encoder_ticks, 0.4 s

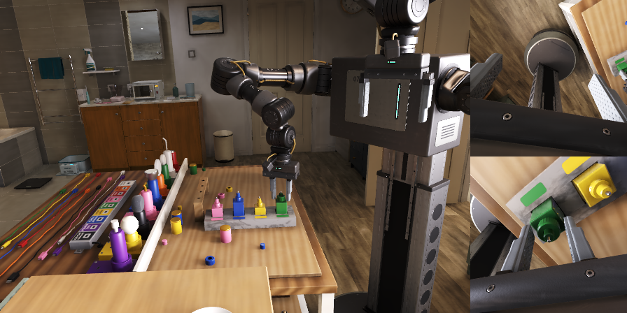R joints 99 19 -120 132 -64 -11 164, 366 -162 102, 1 0 -100, 56 -83 0, 39. L joints 153 32 -118 127 -65 46 -164, 380 220 433, 0 0 -100, 23 -97 0, 110. Torso joints 765. Base. Camera 1038 647 580, -50 -81 -30, -84 54 -5
3176,2265,683,3554,1320,1918,3920,39,3783,2407,702,3489,1313,2570,179,110,765,0,0,2048

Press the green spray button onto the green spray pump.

3207,2270,698,3576,1313,1948,3941,39,3784,2407,702,3491,1313,2570,180,110,765,0,0,2048
